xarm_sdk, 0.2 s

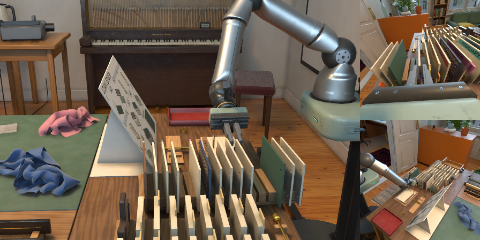R 474 387 114, -5 94 -34, 100 6 0, 13. Base. Camera 689 1434 575, -5 -93 -35, -100 6 1
arm.set_servo_cartesian([474.4, 386.9, 114.3, -179.9, -70.0, 93.2])
arm.set_gripper_position(102)
base.move(0.0, 0.0, 0.0)

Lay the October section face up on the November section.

arm.set_servo_cartesian([473.2, 399.5, 109.3, -179.9, -70.0, 93.1])
base.move(0.0, 0.2, 0.0)
